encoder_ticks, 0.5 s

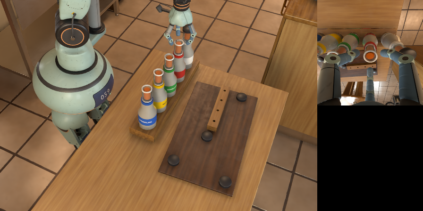R joints -37 11 120 -3 46 -21, 319 238 257, 0 1 -100, 50 86 1, 57, tips 0 -37 146, 31 18 146, -32 18 146. Torso joints 318. Base. Camera 725 -801 1145, -28 59 -76, 90 44 1
1628,2168,3412,2012,2569,1810,57,0,-37,146,31,18,146,-32,18,146,318,0,0,2048

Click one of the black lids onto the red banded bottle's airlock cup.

1673,2250,3290,2018,2607,1761,58,0,-37,146,31,19,146,-32,19,146,318,0,0,2048
